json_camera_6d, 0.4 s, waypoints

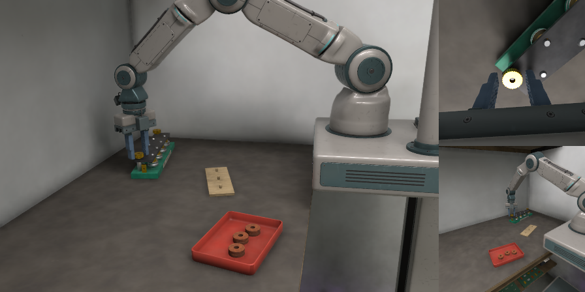R -235 20 1187, 3 95 32, 70 -25 67, 38. Base. Camera 1252, -3 -95 -31
{"arm": {"position": [-0.235, 0.020, 1.187], "rotation": [-0.715, -0.202, 0.669, 0.699, -0.246, 0.672], "gripper": 0.038}, "base": [0.000, 0.000, 0.000]}

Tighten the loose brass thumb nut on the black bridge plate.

{"arm": {"position": [-0.235, 0.019, 1.188], "rotation": [-0.986, 0.075, -0.146, -0.162, -0.303, 0.939], "gripper": 0.038}, "base": [0.000, 0.000, 0.000]}
